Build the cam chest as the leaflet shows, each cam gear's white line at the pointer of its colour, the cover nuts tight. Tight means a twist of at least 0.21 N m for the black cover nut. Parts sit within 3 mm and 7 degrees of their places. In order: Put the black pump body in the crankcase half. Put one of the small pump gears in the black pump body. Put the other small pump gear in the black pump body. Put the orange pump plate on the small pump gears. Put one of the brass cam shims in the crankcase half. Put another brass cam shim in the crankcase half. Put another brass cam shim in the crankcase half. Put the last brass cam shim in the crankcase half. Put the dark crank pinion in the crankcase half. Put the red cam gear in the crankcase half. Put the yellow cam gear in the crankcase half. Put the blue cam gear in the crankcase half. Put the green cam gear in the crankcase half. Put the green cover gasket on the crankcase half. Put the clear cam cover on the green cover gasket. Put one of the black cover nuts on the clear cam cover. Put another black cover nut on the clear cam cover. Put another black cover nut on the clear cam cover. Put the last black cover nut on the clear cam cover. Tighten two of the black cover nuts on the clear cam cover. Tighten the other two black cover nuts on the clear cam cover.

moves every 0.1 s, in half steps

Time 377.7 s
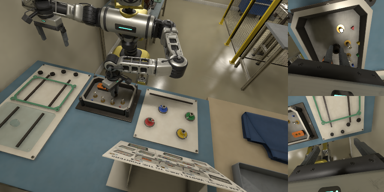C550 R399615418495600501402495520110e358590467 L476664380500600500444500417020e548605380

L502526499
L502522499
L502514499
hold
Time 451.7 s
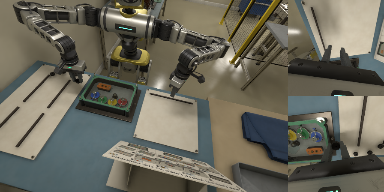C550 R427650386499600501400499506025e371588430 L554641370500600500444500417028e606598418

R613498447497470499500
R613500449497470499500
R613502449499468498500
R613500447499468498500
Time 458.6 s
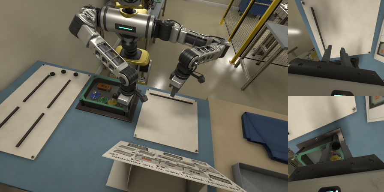C550 R496656355500600500467500406033e444582400 L554641370500600500444500417028e606598418

R484468508500486500500
R453472524500462500500
R419484541500436500504
R396492554500420500500
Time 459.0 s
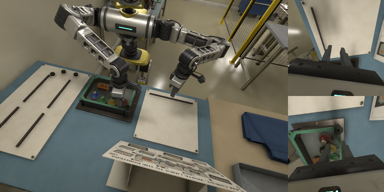C550 R484651361500600500500500400037e432575401 L554641370500600500444500417028e606598418

R388498559500412500500
R386500560500408500500
R384500561501406502500
R382500561501406502500
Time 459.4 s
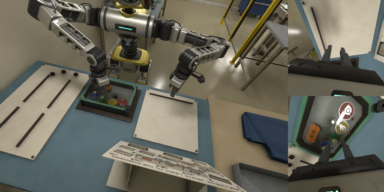C550 R459651374500600499563499422037e405571408 L554641370500600500444500417028e606598418

R382502561503406501503
R382502561503406501500
R384500561501408502497
R382500561501408502500e404522596
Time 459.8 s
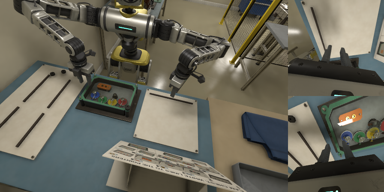C550 R434651387501600499598499480037e380574424 L554641370500600500444500417028e606598418

R381502560501406502500e412528608
R381502560501406502500
R382502561501408502500
R382500561503408501500
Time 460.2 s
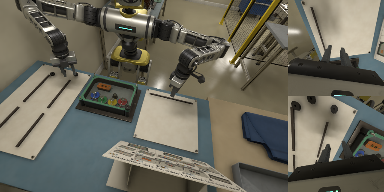C550 R413651398501600499592500539037e362583450 L554641370500600500444500417028e606598418

R382500561503408501500
R383502559501408502505
R385504558501410502500
R393516555501416504497
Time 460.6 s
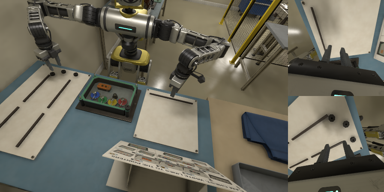C550 R386651412501600499540501592042e357600477 L554640370500600500444500417028e606598418

R402534552501424504500
R425556539503444501500
R450572525503464501500
R474566512503482501500
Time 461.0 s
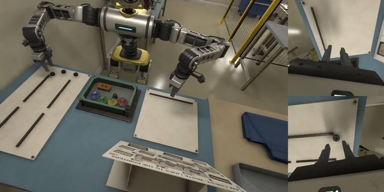C550 R373662419501600500505500600039e360609490 L554640370500600500444500417028e606598418

R489546506501494502500
R496526501
R500514500501502502504
hold
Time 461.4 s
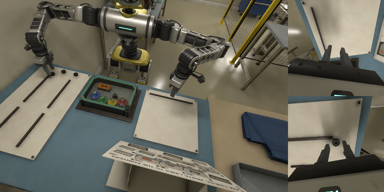C550 R372669420500600500503500600043e360609491 L554640370500600500444500417028e606598418

R500500500500500500500
R500498500500500500497
R500500500
hold
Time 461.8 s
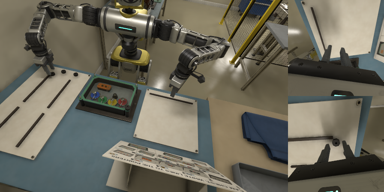C550 R372669420500600500503500600040e360608491 L554641370500600500444500417028e606598418

hold
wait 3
R500510500500506500500e498490501
R500520500500512500500e498488494
R500526500500512500500e498490494
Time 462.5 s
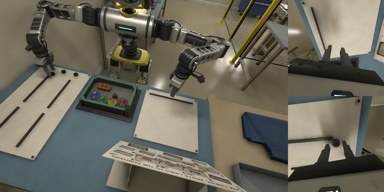C550 R372671420500600500507500600040e360607490 L554640370500600500444500417028e606598418

R499524498e498494494
R500516500
R500508500
hold
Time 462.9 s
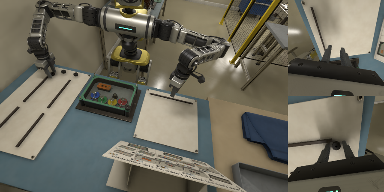C550 R372675420500600500510500600040e359606489 L554641370500600500444500417028e606598418

R500502500
R500500500500500500479
R500500500
hold
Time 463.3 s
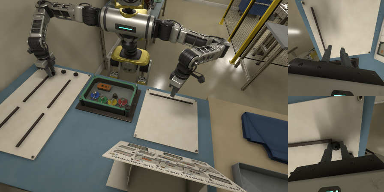C550 R372675420500600500510500600025e359606489 L554641370500600500444500417028e606598418

hold
hold
R500500500500500500492
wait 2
R500480500
R502458499
R508430499500496500500
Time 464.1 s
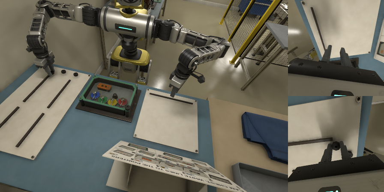C550 R372672420500600500510500600025e360606490 L554640370500600500444500417028e606598418

R520412497500486500500
R550410492500468500500
R582422486502450499500
R606452481502434499500
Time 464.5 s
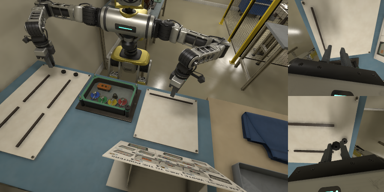C550 R382653418499600500488500599025e359604486 L554640370500600500444500417028e606598418

R619480481502424499500
R625494481501422497500
R629498479501422497500e504446385
R628500477499420498500e522436370
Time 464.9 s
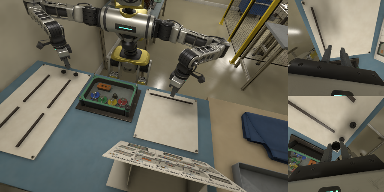C550 R408650414499600500437499577025e358595465 L554640370500600500444500417028e606598418

R626502478499420498500
R627502480499422498500
R629502479501422497500
R629502479501420497500
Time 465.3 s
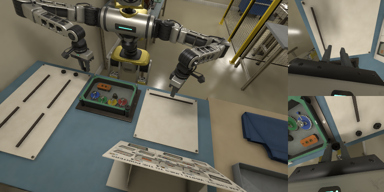C550 R434650409499600500404499530025e369584435 L554640370500600500444500417028e606598418

R629502479501420497500e602474380
R629500479499420498500
R628500477499420498500
R629502479499422498500
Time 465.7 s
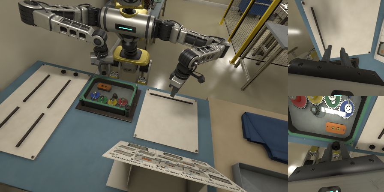C550 R461650405499600500404499471025e391580412 L554641370500600500444500417028e606598418

R628502477499422498500e621506435
R628500477499420498500e622508450
R626500478501422497500e618516462
R617504482499428498500e608520474
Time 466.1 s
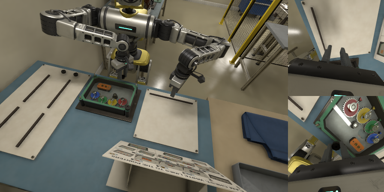C550 R488650401499600501436500424025e417582400 L554641370500600500444500417028e606598418

R601508484499438498500e592520485
R570512487499456498500
R541512491499474498500
R519510495499488498500
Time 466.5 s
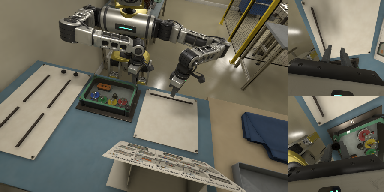C550 R504652398499600501465500406025e433586398 L554640370500600500444500417028e606598418

R509506496499496498500
hold
hold
hold
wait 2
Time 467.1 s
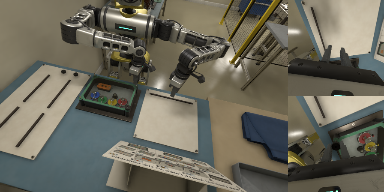C550 R505652398500600500467500406025e433587398 L554641370500600500444500417028e606598418

R500502500500492500500
R500504500500484500500
R500504500500480500500
R500506500500480500500
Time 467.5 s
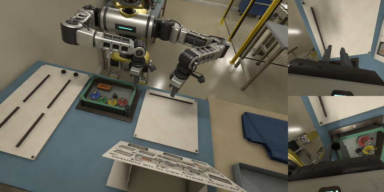C550 R505653398500600500478500403025e433587398 L554641370500600500444500417028e606598418

R502508499500484500500
R500512500500488500500
R500516500
R500518500
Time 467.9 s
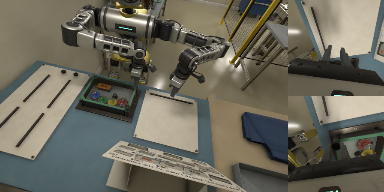C550 R505656398500600500485500401025e434589398 L554641370500600500444500417028e606598418

R500512500
hold
hold
R498502501501544502500
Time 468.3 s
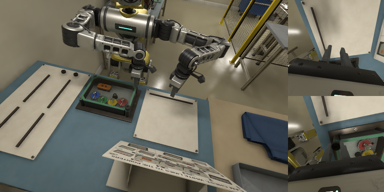C550 R505657398500600500481500402025e434590398 L554641370500600500444500417028e606598418

R498502501501590502500
R498502501501608502500
R498502501501610502500e503484503
R498502501501610502500
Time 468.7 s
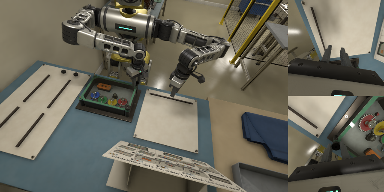C550 R505657398500600500417500444025e434588398 L554641370500600500444500417028e606598418

R499502503501610502500
R501502502500610500500
R501502502502610499500
R501502502502610499500e506482504
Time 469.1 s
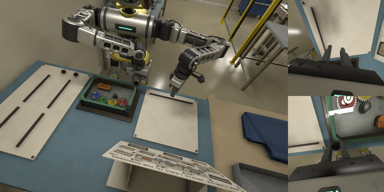C550 R505657397500600500402500522025e435585399 L554640370500600500444500417028e606598418

R501502502500610500500
R501502502500608500500
R501502502502608499500
R501502502502610499500e507480506
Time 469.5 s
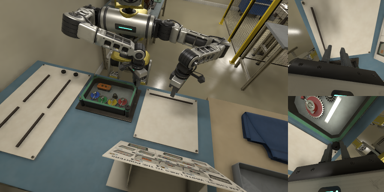C550 R505657398500600500440500580025e436581400 L554640370500600500444500417028e606598418

R501502502500610500500
R503502501500608500500
R502502499502608499500
R502502499500610500500
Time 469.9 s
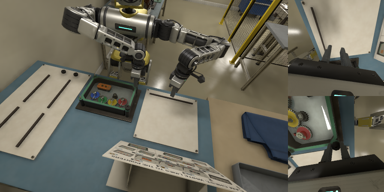C550 R505657398500600500526500597025e438576401 L554640370500600500444500417028e606598418

R502502499500610500500e513472512
R502502499500610500500
R502502499500610500500
R502502499500610500500
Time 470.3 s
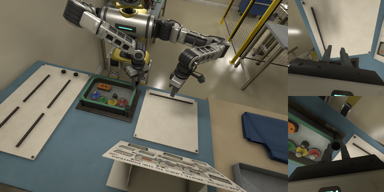C550 R505657398500600500588500548025e440570404 L554640370500600500444500417028e606598418

R502500499500608500500
R502500499500608500500
R500500500500610500500
R500500500500610500500
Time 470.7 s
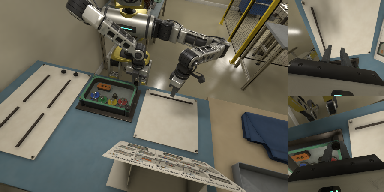C550 R505657398500600500595500469025e444565407 L554640370500600500444500417028e606598418

R500500500500608500500e516480515
R500500500500608500500
R500500500500606500500
R500500500500584500500
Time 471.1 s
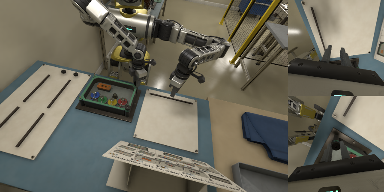C550 R505657398500600500546500411025e448560411 L554640370500600500444500417028e606598418

R500500500500556500500e510490509
R500500500500530500500
hold
hold
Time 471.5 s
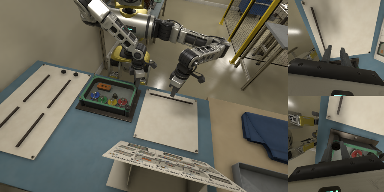C550 R505657398500600500529500404025e449558413 L554640370500600500444500417028e606598418

R500500500500500500514
R500500500500500500508
hold
hold
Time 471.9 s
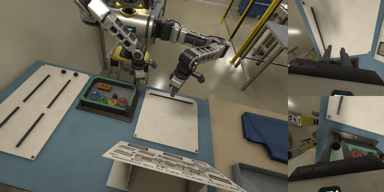C550 R505657398500600500529500404033e449558413 L554640370500600500444500417028e606598418

R498496501
R494482502500496500500
R482468504500490500500
R451472512500472500500
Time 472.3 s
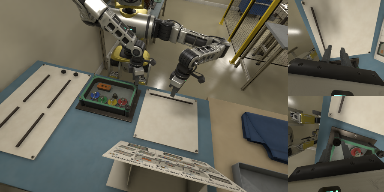C550 R502653399500600500534500406033e447556413 L554641370500600500444500417028e606598418

R418484520500454500504
R392494526500440500500
R380498528500432500500
R377500531501430502500
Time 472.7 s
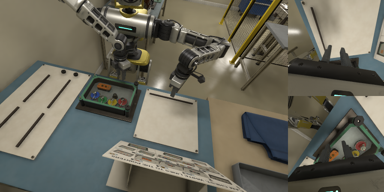C550 R482651403501600500567499426037e426552415 L554641370500600500444500417028e606598418

R375500530501430502500
R375500530501430502500
R375500530501430502503
R375500530501430502500
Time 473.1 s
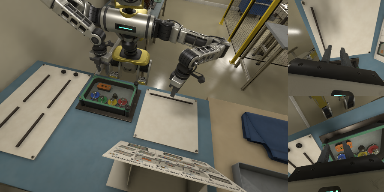C550 R452651411500600500597500476040e398554423 L554641370500600500444500417028e606598418

R372500529499430503497
R372500524499430503500e374550609
R375500519501432502500e387564621
R383500518501436502500e407574627
